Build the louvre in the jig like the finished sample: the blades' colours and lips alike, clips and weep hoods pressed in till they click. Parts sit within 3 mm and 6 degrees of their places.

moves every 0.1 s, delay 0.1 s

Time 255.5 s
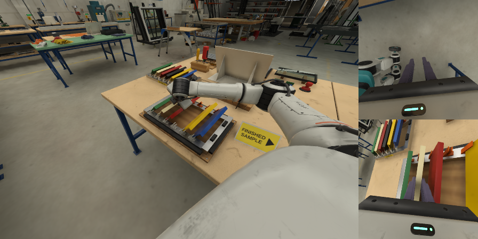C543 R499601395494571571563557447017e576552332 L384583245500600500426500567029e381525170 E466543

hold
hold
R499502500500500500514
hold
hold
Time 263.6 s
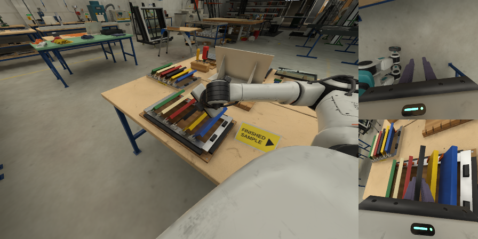C543 R525593373495571570563557447017e604543319 L384583245500600500426500567029e381525170 E466543

R500500500
hold
hold
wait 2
R499501500499499502500
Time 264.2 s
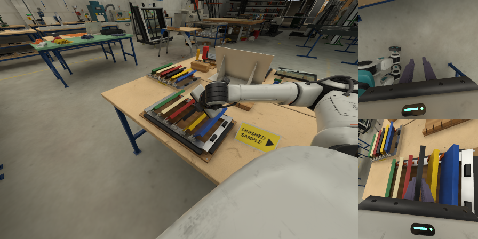C543 R525594373495571570563557447017e603543319 L384583245500600500426500567029e381525170 E466543

R498503500499498504500
R497505501
R497506502
R497505503
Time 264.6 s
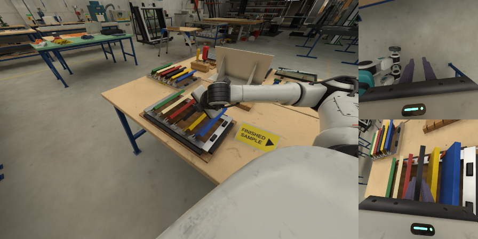C543 R524595373491572569562558447017e604543318 L384583245500600500426500567029e381525170 E466543

R498504502
R499502502
R500502502
R499503502
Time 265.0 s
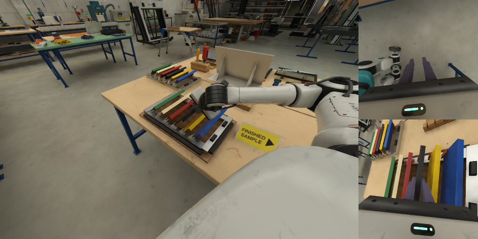C543 R523597375491572569562558447017e603544319 L384583245500600500426500567029e381525170 E466543

R497504502501501499500
R495506502502502498500
R495507502
R495507502
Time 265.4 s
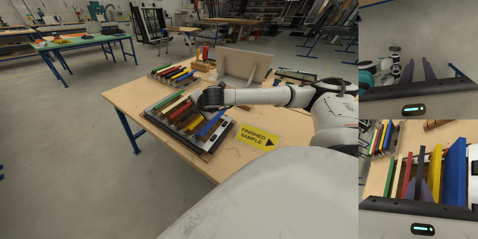C543 R522599376493571570562558447017e601545320 L384583245500600500426500567029e381525170 E466543

R496505502
R498503501
hold
hold
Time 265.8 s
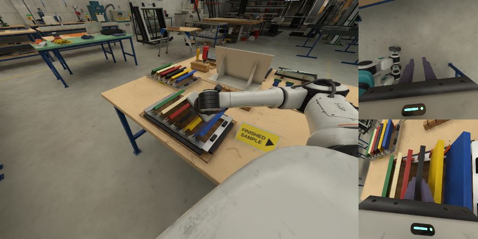C543 R520602376494571570562558447017e599546322 L384583245500600500426500567029e381525170 E466543

R500500500500500500514
hold
hold
hold
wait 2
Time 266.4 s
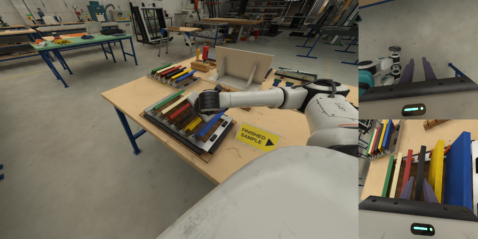C543 R520602376494571570562558447031e599546322 L384583245500600500426500567029e381525170 E466543

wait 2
R505491496
R510481491
R513475488498500500500
R516473487495501499500
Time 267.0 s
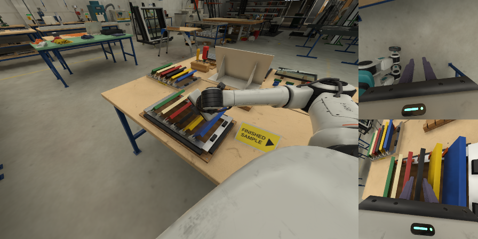C543 R523598374493571570562558448031e602545320 L384583245500600500426500567029e381525170 E466543

R520469483485501498500
R522464476476500498540
R519459469470500498540
R515457465468500498540
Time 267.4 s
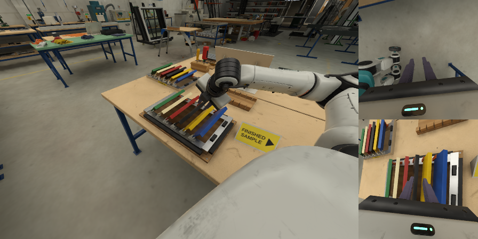C543 R531584367495584555563545436031e607539316 L384583245500600500426500567029e381525170 E466543

R502462464470500498540
R489469464473500497540e468486523
R484480469478500497527e473482518
R486496477486500498500e487487508
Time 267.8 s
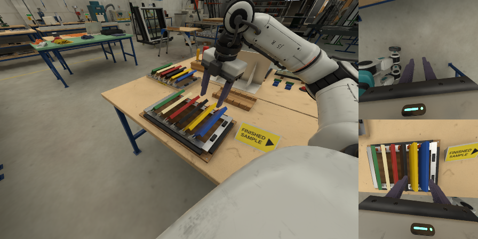C543 R532567351498599514564512424082e598534323 L384583245500600500426500567029e381525170 E466543

R491508486493500499500e496493502
Re500498500
hold
hold
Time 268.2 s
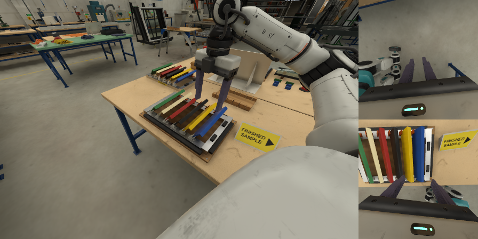C543 R528568344500600500564500423091e595530325 L384583245500600500426500567029e381525170 E466543

R500500500
hold
hold
hold
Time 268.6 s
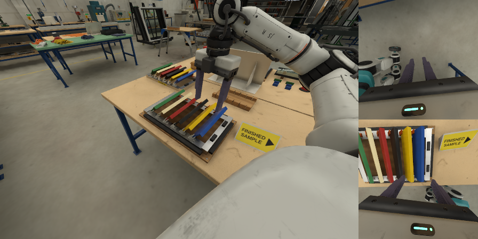C543 R528568344500600500564500423091e595530325 L384583245500600500426500567029e381525170 E466543

hold
hold
hold
hold
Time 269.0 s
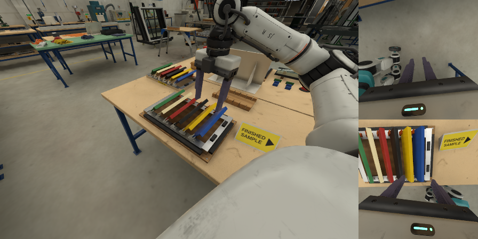C543 R528568344500600500564500423091e595530325 L384583245500600500426500567029e381525170 E466543

done
